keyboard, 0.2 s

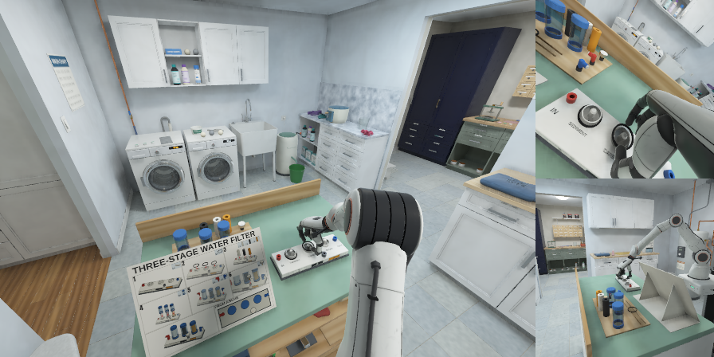R 188 733 691, -1 100 -1, -45 1 89, 29, tips 23 32 157, 24 101 157, 9 63 91, -14 59 82, -31 58 74. Base. Camera 1644, 0 48 88, 100 0 0

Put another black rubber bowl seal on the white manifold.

> d1 j1 x15
